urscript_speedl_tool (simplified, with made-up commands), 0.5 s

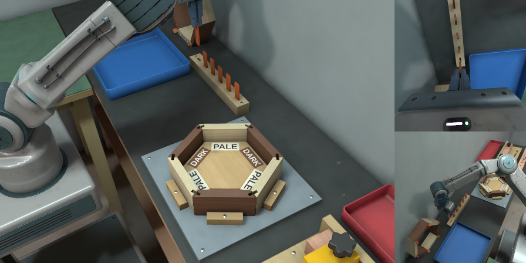R -36 512 1001, 0 100 0, -90 1 -43, 4. Camera 654, -4 68 73, 100 7 0

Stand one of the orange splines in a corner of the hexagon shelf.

speedl(in_tool([0.185, 0.085, -0.018, -0.01, 0.00, 0.92]), a=5)
rq_move(254)
